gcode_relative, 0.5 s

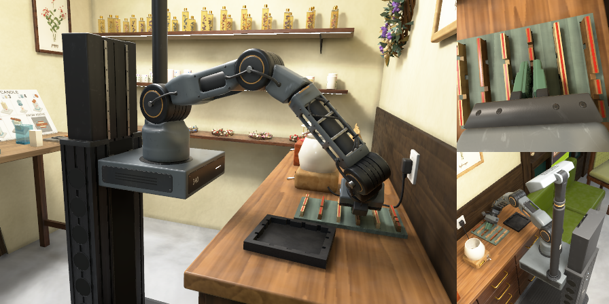R 611 27 857, -1 75 -66, 100 1 0, 7. Base. Camera 558 -862 1156, -32 93 -20, 94 34 3

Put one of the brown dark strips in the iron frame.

G91 G1 X-6.7 Y-10.5 Z36.3 A0.0 B0.0 C-0.5 S0.4
